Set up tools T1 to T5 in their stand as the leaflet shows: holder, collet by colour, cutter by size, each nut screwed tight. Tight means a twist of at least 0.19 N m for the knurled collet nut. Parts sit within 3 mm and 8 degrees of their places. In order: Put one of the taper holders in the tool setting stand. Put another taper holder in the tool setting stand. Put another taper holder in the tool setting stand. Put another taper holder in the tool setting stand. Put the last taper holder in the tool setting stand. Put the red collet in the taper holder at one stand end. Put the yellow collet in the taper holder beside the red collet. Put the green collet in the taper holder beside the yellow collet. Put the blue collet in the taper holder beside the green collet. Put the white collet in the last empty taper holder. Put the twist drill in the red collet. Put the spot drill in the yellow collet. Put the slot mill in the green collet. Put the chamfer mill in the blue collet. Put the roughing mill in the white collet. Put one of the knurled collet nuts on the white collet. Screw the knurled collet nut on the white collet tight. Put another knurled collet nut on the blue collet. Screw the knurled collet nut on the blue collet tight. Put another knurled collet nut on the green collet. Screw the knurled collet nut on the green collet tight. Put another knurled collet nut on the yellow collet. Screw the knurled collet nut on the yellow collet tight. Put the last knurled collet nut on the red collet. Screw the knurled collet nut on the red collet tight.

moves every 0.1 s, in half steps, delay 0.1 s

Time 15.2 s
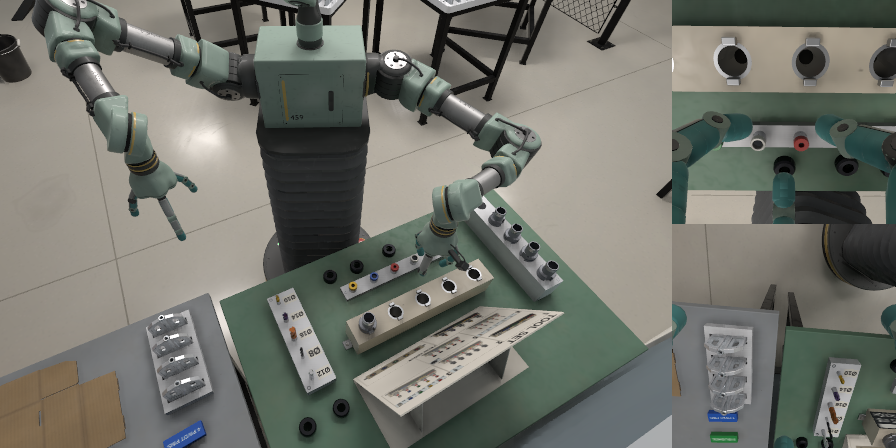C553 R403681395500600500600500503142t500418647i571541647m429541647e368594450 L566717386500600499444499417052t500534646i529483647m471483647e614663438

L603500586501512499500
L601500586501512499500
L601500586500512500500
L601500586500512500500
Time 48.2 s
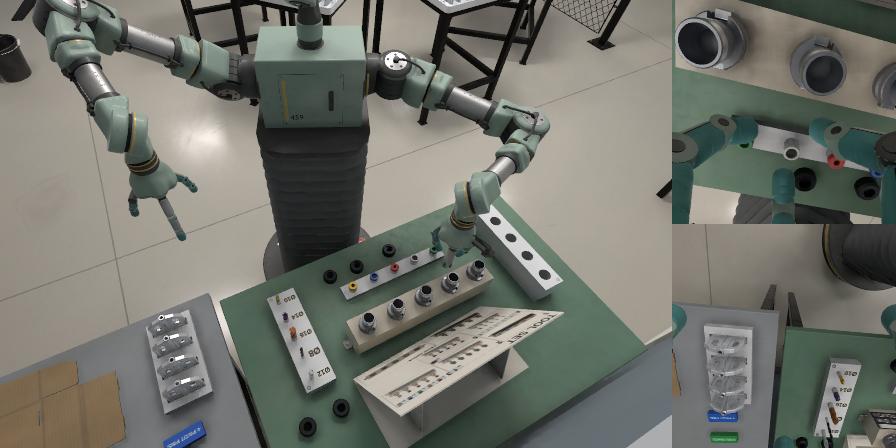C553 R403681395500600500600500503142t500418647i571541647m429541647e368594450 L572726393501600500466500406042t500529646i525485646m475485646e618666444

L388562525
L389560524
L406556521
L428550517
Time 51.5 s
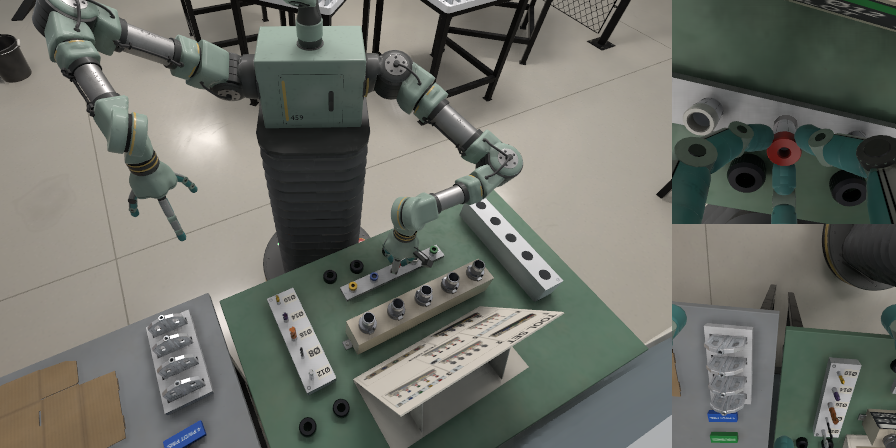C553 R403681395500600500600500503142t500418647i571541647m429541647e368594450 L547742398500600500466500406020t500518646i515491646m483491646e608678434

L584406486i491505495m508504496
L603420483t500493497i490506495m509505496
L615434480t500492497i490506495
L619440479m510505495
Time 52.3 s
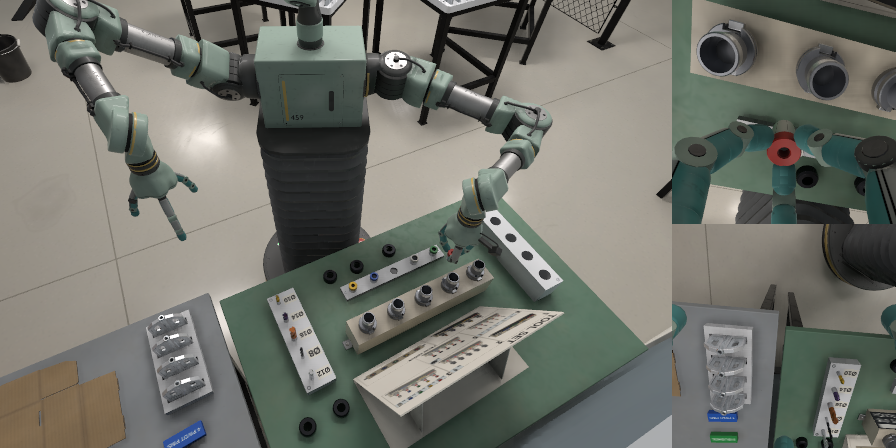C553 R404681395500600500600500503142t500418647i571541647m429541647e368595450 L585718390500600500466500406019t500517646i515491646m484491646e622659450

L594472484
L568500490
L537512495
hold
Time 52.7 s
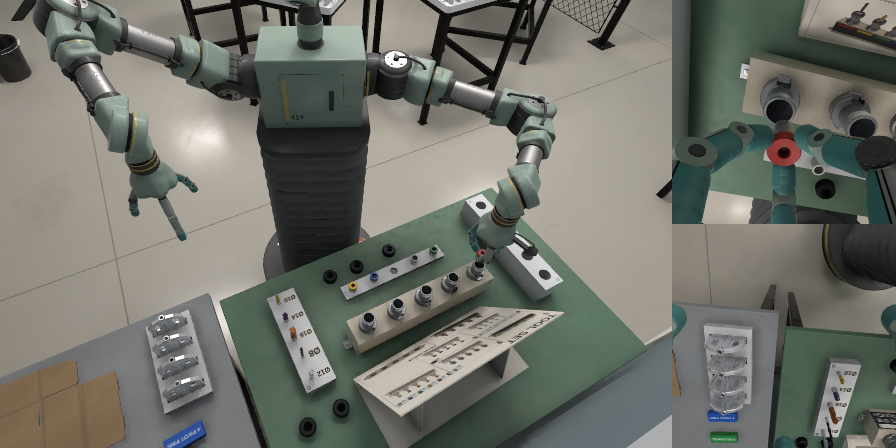C553 R404681395500600500600500503142t500418647i571541647m429541647e368595450 L599716388500600500466500406019t500517646i515491646m484491646e624657454

L503500500
hold
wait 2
L497496503
L494496503
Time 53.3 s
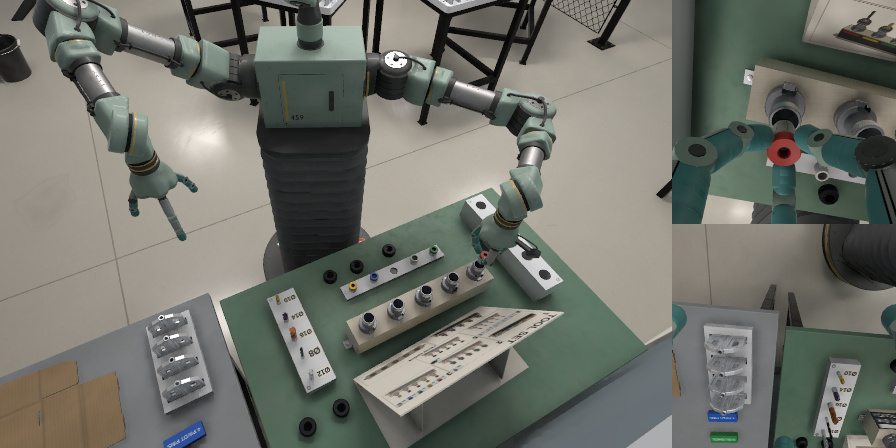C553 R404681395500600500600500503142t500418647i571541647m429541647e368594450 L599716387500600500466500406019t500517646i515491646m484491646e624657454

hold
hold
hold
hold
L500508503
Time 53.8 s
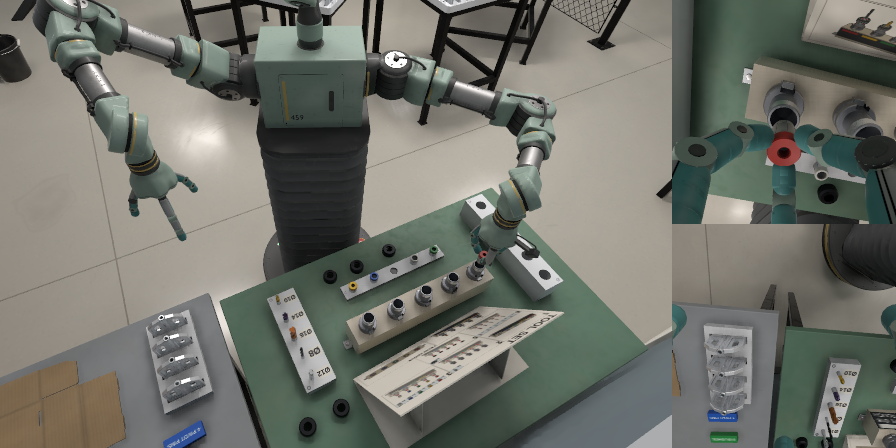C553 R404681395500600500600500503142t500418647i571541647m429541647e368594450 L599716387500600500466500406019t500517646i515491646m484491646e624657454

L500520503
L500530503
L497532503
L497532503
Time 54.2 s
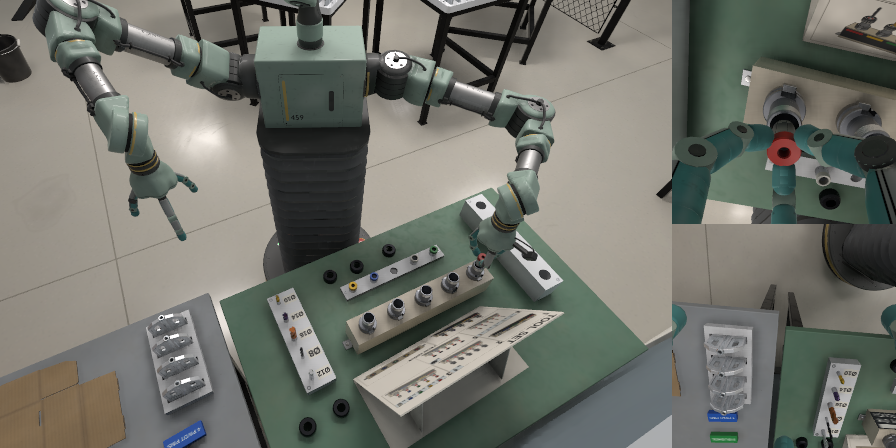C553 R404681395500600500600500503142t500418647i571541647m429541647e368594450 L599721387500600500466500406019t500517646i515491646m484491646e623659454

L497530503
L500520503
hold
hold
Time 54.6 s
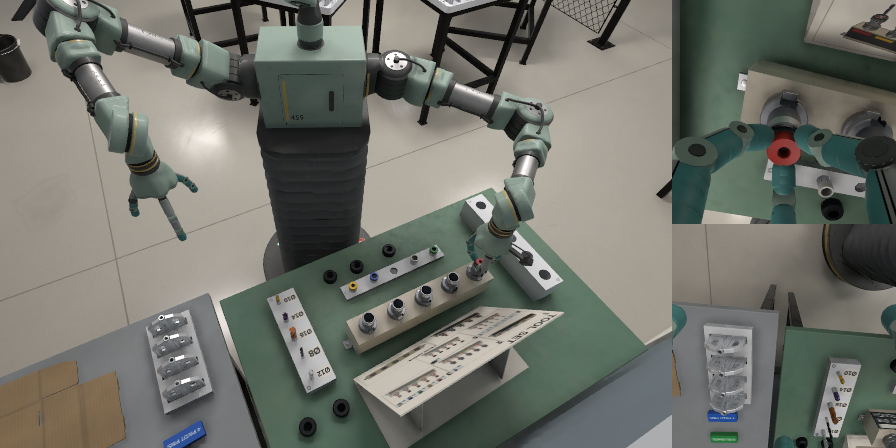C553 R404681395500600500600500503142t500418647i571541647m429541647e368594450 L599726387500600500466500406019t500517646i515492646m484490646e623661454

Lt500492496m509506496
hold
Lt500494497i492504496m506504497
L497496503500498500500t500498499i497501499m502501499
L497492503t500501500i501500500m500499500
L497466503t500502500i502499500m498499500
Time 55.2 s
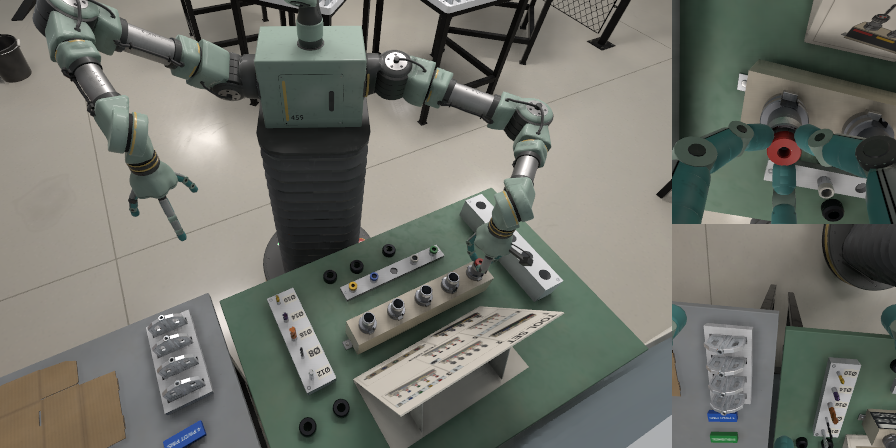C553 R404681395500600500600500503142t500418647i571541647m429541647e368594450 L599726388500600500466500406021t500518646i516491647m483490646e623661454

L490442501t500503500i503498500m497498500
L456444498500502500500t500504500i503498500m496498500
L417472497t500509500i508495500m492496500
L384504496m494497500
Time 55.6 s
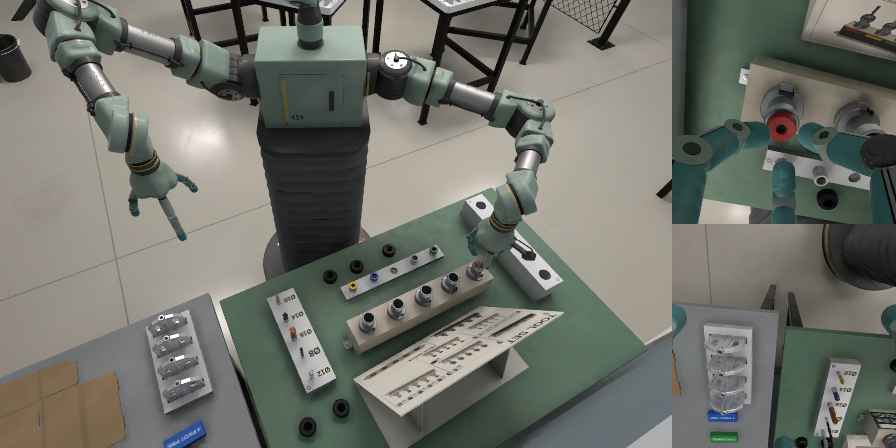C553 R404681395500600500600500503142t500418647i571541647m429541647e368594450 L597719388500600500467500406027t500521646i518490647m481489646e623658453

L374524494
L370536493t500502500
L371540494
L370538495
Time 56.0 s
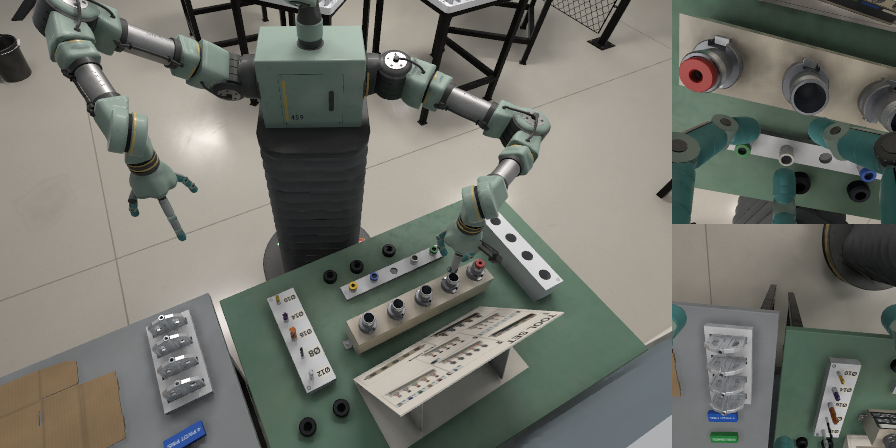C553 R403681395500600500600500503142t500418647i571541647m429541647e368594450 L573723386500600500466500406041t500529646i525486647m475486646e615664440

L371538497
L371538497
L371540497
L371540494
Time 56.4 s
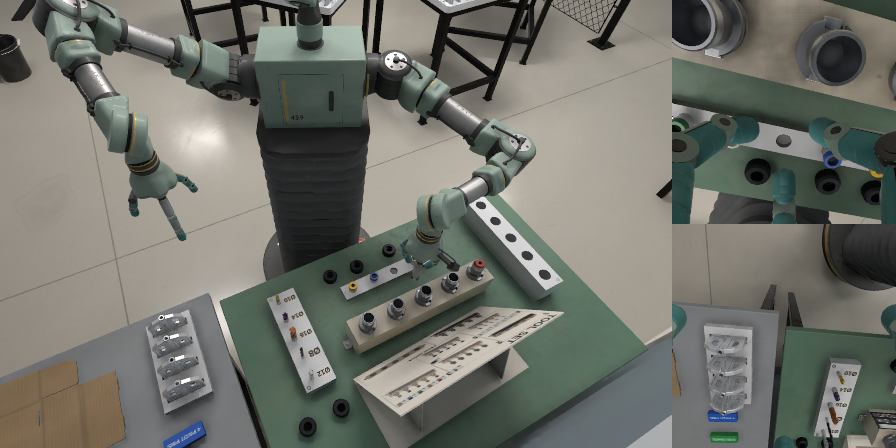C553 R403681395500600500600500503142t500418647i571541647m429541647e368594450 L550730385500600500466500406042t500529646i525486647m475486646e604671427

L371538494
L373538495
L376538495
L391538497
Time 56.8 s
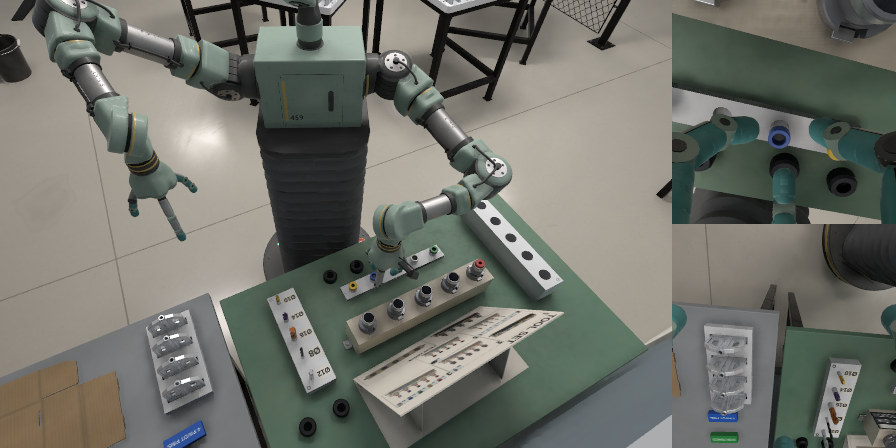C553 R403681395500600500600500503142t500418647i571541647m429541647e368594450 L528737384500600501466501406042t500529646i525486647m475486646e587678416

L414534497
L450524501
hold
L497502503
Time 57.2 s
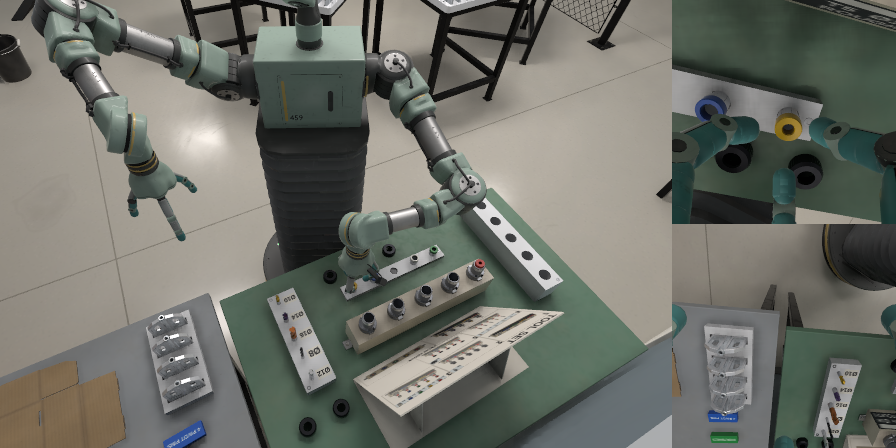C553 R403682395500600500600500503142t500418647i571541647m429541647e368594450 L514743383501600500466501406042t500529646i525486647m475486646e578682411

hold
hold
hold
hold
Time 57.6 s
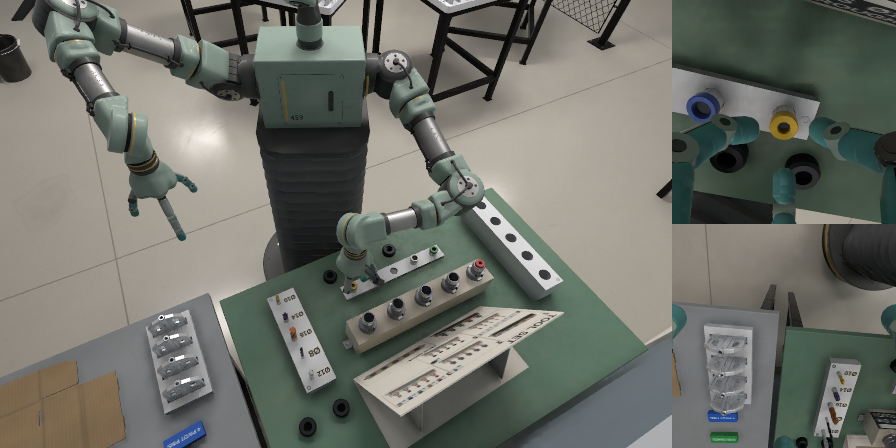C553 R403681395500600500600500503142t500418647i571541647m429541647e368594450 L513743383500600500466500406042t500529646i525486647m475486646e578682412

L503496500
L504498501
hold
L504498501
hold
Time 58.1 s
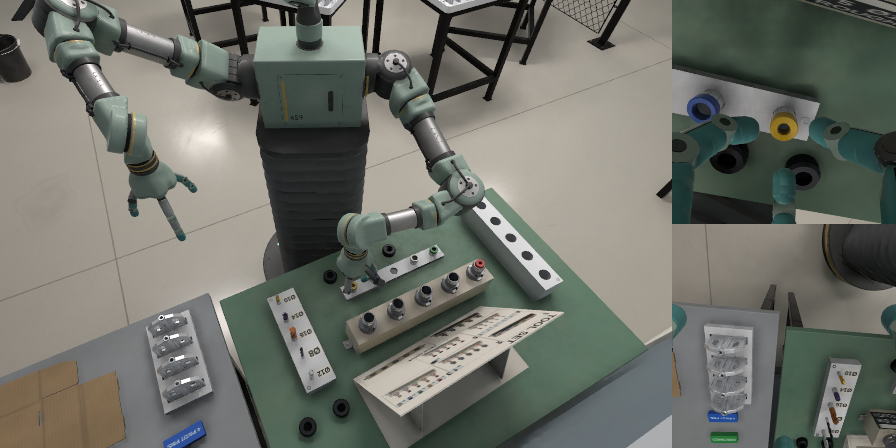C553 R403681395500600500600500503142t500418647i571541647m429541647e368594450 L514743383500600500466500406042t500529646i525486647m475486646e578682412

hold
hold
L500512503t500496500i496502500m503502500
L500526503
L500538503t500496500i496502500m503502500
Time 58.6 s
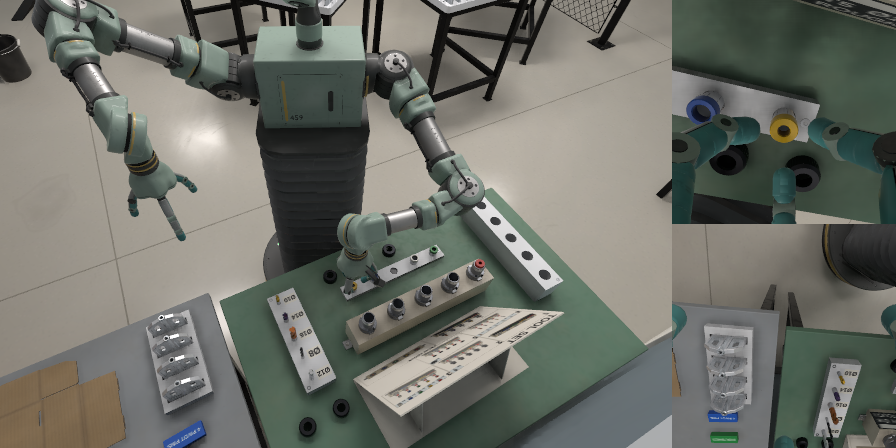C553 R403681395500600500600500503142t500418647i571541647m429541647e368594450 L514745383500600500466500406037t500526646i523487647m477487646e578683412

L501536501t500496500i496502500m503502500
L503524500t500496500i496502500m503502500
Lt500496500i496502500m503502500
L503502503t500496500i496503500m503502500
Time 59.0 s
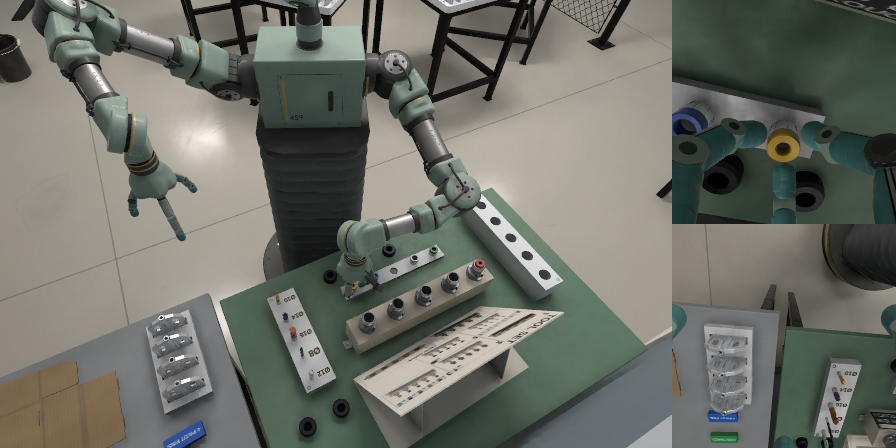C553 R403681395500600500600500503142t500418647i571541647m429541647e368594450 L514750383500600500466500406028t500521646i518489647m480489646e577686413

Lt500496500i496503500m503502500
Lt500496500i496503500m504502500
Lt500501501i499500500
Lt500499500i498501499m500499500
Lt500496498i494503497m504502498
Lt500492496i490506495m508504496
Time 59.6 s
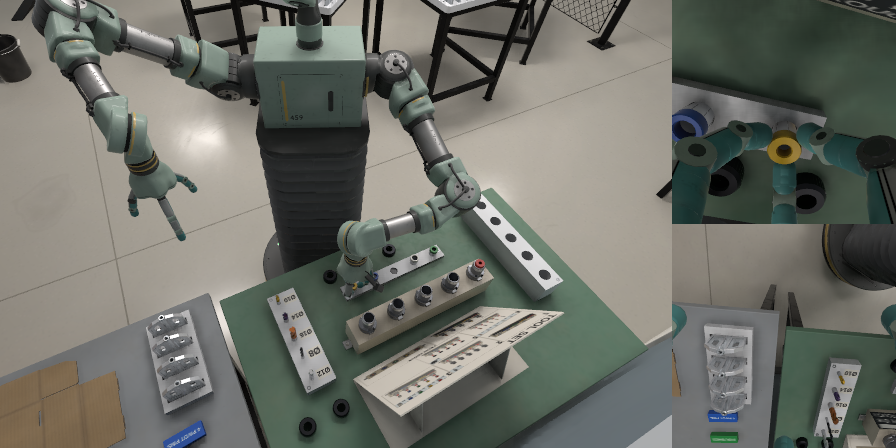C553 R403681395500600500600500503142t500418647i571541647m429541647e368594450 L514751383500600500466500406022t500519647i516491647m483490647e577686413

L500492503i489506495m509505496
L500466503t500493497m509505496
L501434501
L514400500t500494498i492505496m507504497
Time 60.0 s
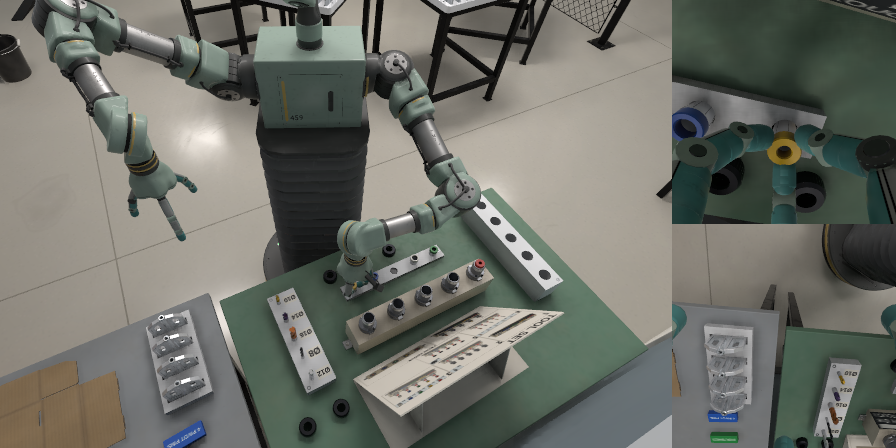C553 R403681395500600500600500503142t500418647i571541647m429541647e368594450 L514748383500600500466500406019t500517646i514491647m483491646e578684412

L530382499
L557386498t500493497i491506495m509505496
L583404497i490507495
L609430494t500492496m510506495
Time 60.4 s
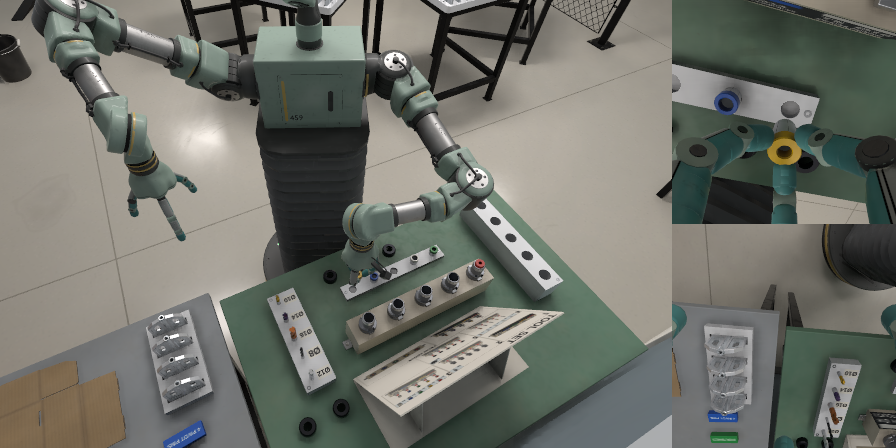C553 R403681395500600500600500503142t500418647i571541647m429541647e368594450 L520729382500600500466500406019t500518646i515492646m483491646e586671412

L625452493e586466553
L633468493
L636474493
L634474492
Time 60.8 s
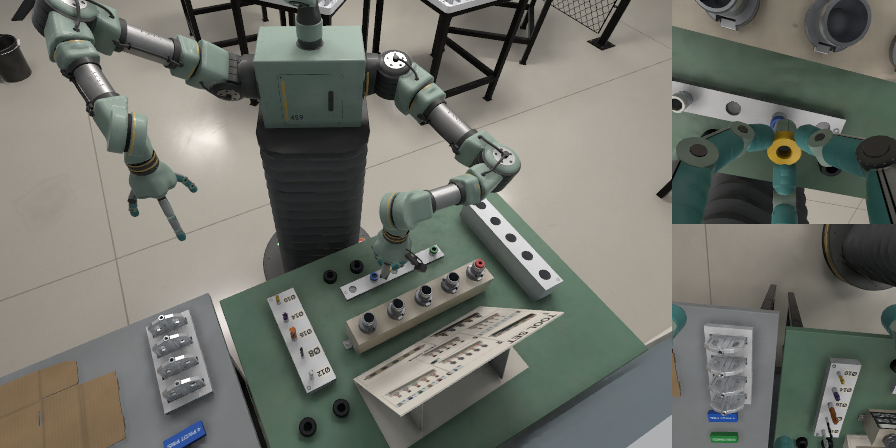C553 R403681395500600500600500503142t500418647i571541647m429541647e368594450 L541721381500600500466500406019t500517646i515492647m483491646e601665422

L634474492
L633476493
L630478493
L613484493
